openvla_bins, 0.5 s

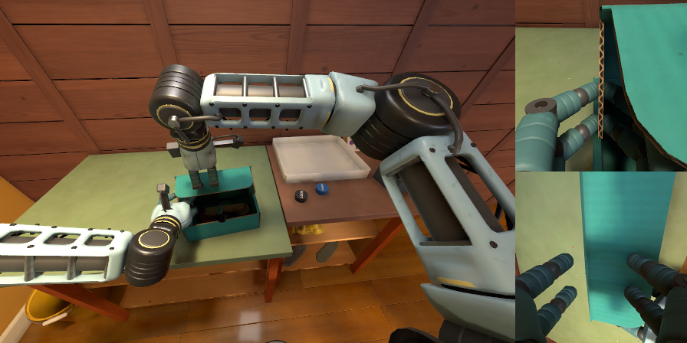R -128 1 435, -9 46 88, 21 88 -43, 49, tips 19 -33 131, 19 32 131, -19 31 131, -19 -33 131. L -219 82 498, -18 -27 95, 98 -9 16, 0, tips 19 6 130, 19 -6 130, -19 -7 130, -19 6 130. Base. Head -13 40. Camera 509, 0 -76 -65

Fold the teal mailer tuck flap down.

128 131 131 133 127 128 121 128 128 128 128 129 128 128 130 128 128 128 128 128 128 128 128 128 128 0 128 128 128 128 128 128 128 128 128 128 128 128 128 128 128 128 128
